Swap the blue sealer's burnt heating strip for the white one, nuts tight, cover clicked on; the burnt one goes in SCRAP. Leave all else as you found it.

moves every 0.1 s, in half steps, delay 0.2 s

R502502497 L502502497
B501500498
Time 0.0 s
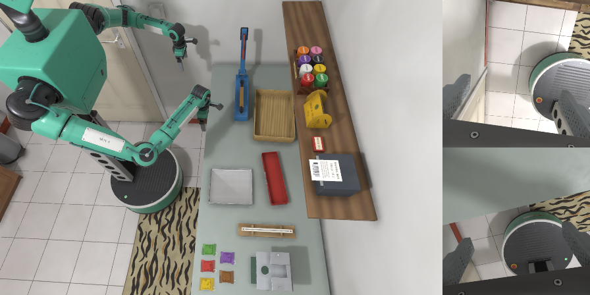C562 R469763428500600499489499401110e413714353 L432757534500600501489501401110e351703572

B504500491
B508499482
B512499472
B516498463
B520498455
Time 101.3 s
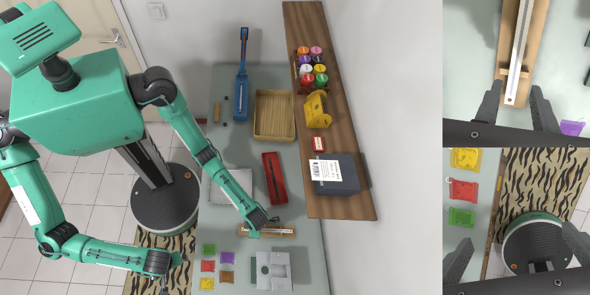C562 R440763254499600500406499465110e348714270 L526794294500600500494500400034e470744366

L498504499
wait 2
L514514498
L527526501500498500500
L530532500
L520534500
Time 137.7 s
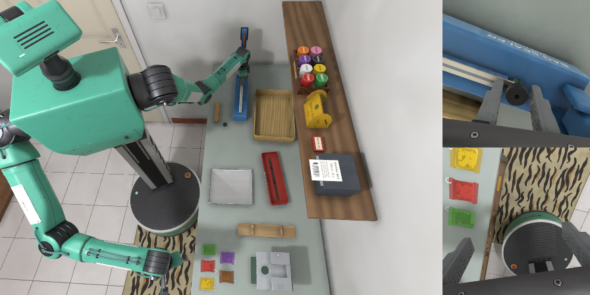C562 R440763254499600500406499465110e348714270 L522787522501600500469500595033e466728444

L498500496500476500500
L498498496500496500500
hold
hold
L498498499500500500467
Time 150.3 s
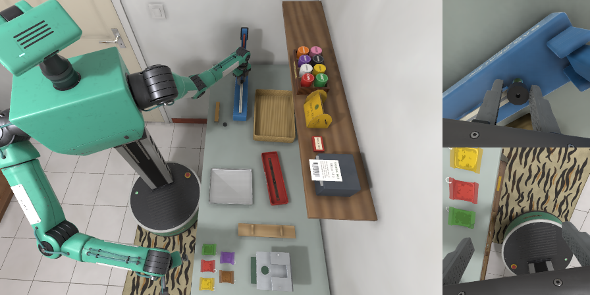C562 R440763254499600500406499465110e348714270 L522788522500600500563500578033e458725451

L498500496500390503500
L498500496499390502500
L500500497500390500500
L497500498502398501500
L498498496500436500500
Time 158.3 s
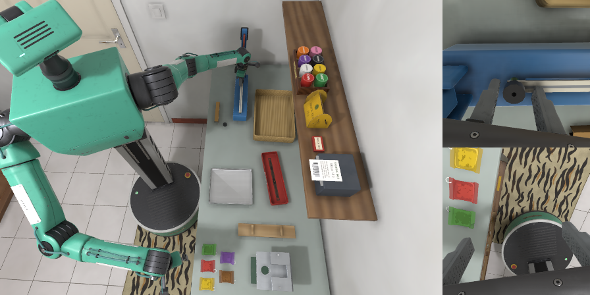C562 R440763254499600500406499465110e348714270 L522788522499600500473500404041e446703472

L475466441498484499500
L458484403500472500500
L451496382500466500500
L451500377500464500500
L450502374499464502500
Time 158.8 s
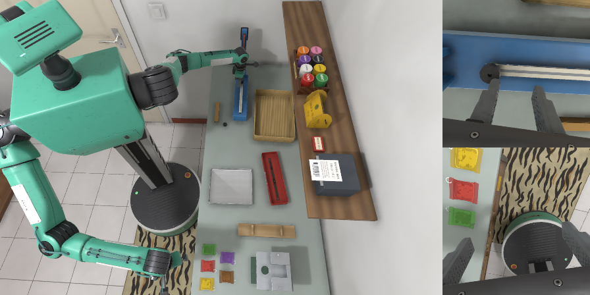C562 R440763254499600500406499465110e348714270 L516781508500600500487500401041e429705471

L450502374497464500500
L450502374497464500500e446544452
L449502376499464502500
L450504374499464502500
L453514384500464500500
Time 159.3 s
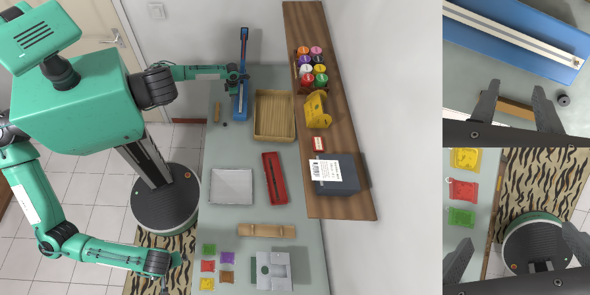C562 R440763254499600500406499465110e349714270 L504781476500600500519500402041e410715459

L463550406500462500500e475554428
L474580435499460502500e492554431
L487582465497468500500e507536458
L494564485500478500500e513516490
L500534497e515504507
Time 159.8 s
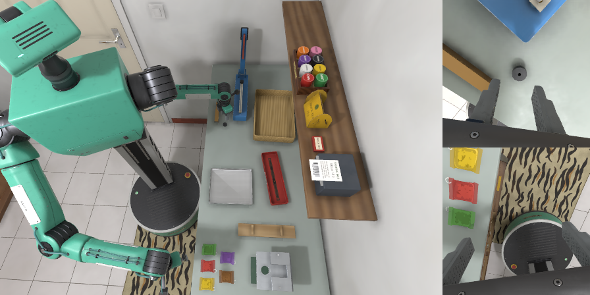C562 R440763254499600500406499465110e349714270 L494792453500600500551500414041e402726442

L498510499500498500500
hold
hold
L501512498
L503524500
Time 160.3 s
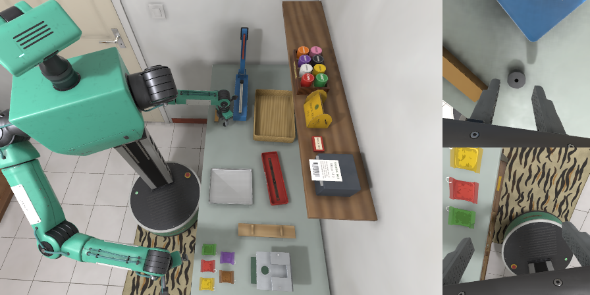C562 R440763254499600500406499465110e349714270 L494798452500600500557500418041e402726442

L501530498
L498526499
L498526499
L500524497
hold
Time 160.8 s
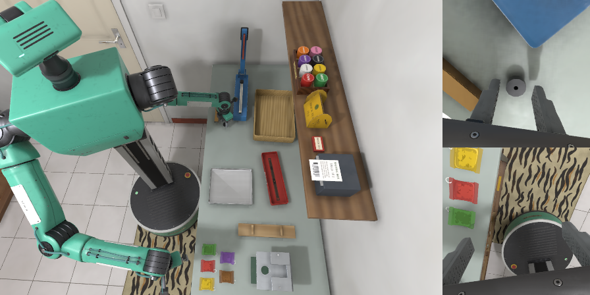C562 R440763254499600500406499465110e349714270 L494804453500600500557500418041e404728441

hold
hold
L497502498500500500460
hold
hold
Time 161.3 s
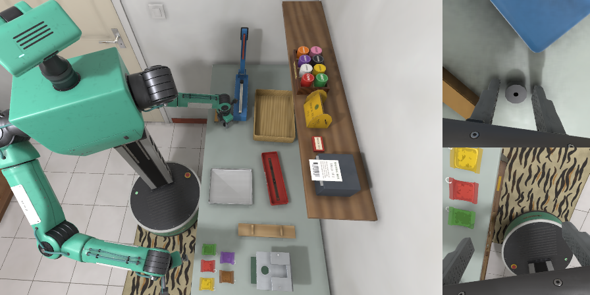C562 R440763254499600500406499465110e349714270 L494807452500600500557500418039e404728440

hold
L500496497
L500484497
L498476499
L498474499
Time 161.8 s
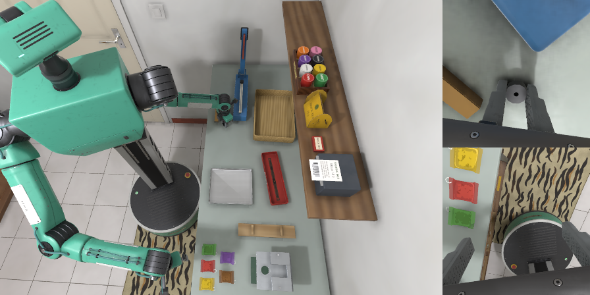C562 R440763254499600500406499465110e349714270 L494805452500600500557500418023e404728441

L498480499
hold
hold
hold
hold
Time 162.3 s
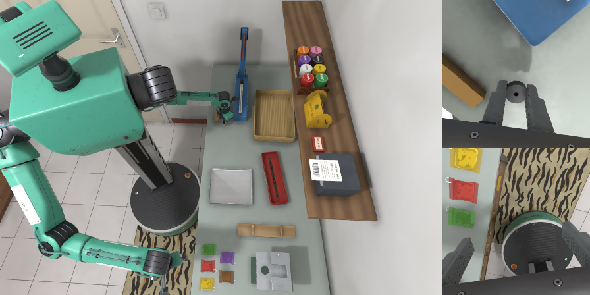C562 R440763254499600500406499465110e349714270 L494801453500600500557500418023e403727442

hold
L500502497
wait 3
L498478499
L500452500
L505432504
L511428506500492500500
L517438508500458500500
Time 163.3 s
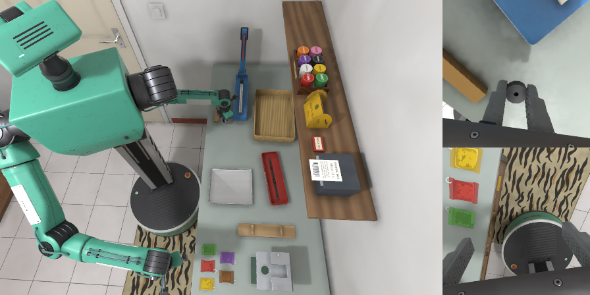C562 R440763254499600500406499465110e349714270 L495795453500600500557500418023e402725444

L520456510500420500500
L523474513502398501500
L528486516500392503500
L531494519500392503500
L531498519500394500500
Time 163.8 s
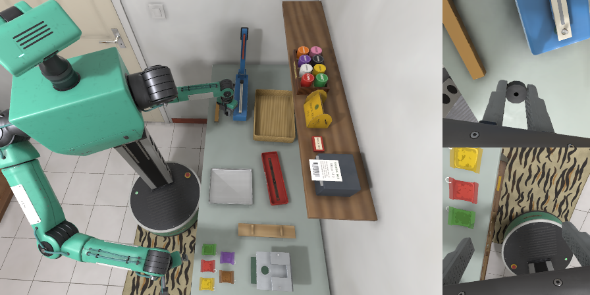C562 R440763254499600500406499465110e349714270 L500782456500600500593500463023e409732438

L531500519503394500500
L531502519502392501500
L531502519502392501500
L528502516502396501500
L523504515502410501500
